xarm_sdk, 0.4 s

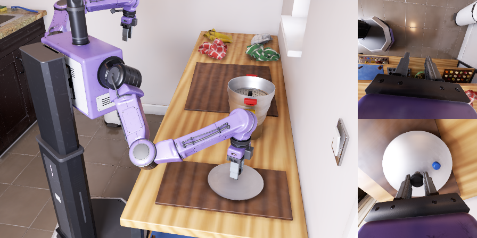R 231 -658 60, 0 0 -100, 96 28 0, 31. L 519 362 233, -8 15 -98, 87 50 1, 40. Base. Camera -589 -1226 871, 59 62 -52, 73 -69 0
right.set_servo_cartesian([230.7, -658.0, 59.9, -180.0, -0.2, 106.2])
right.set_gripper_position(284)
left.set_servo_cartesian([519.2, 362.0, 233.0, 179.6, -10.0, 119.9])
left.set_gripper_position(365)
base.move(0.0, 0.0, 0.0)

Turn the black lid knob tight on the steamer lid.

right.set_servo_cartesian([230.9, -658.2, 59.8, -179.5, 0.0, 106.1])
right.set_gripper_position(384)
left.set_servo_cartesian([519.2, 362.3, 232.8, 179.6, -10.0, 119.9])
